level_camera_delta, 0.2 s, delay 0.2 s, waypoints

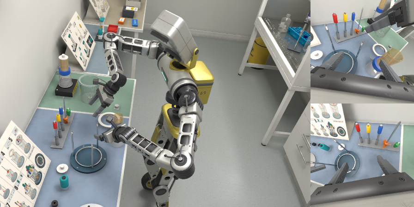R -196 1024 1165, -57 79 -22, -37 0 93, 86. L -114 1058 1048, -52 57 64, 74 -7 67, 107. Base. Camera 2048, 8 63 77, 99 -12 0

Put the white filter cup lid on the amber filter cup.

R466516540499502500500 L466465480494488491500 B500500500
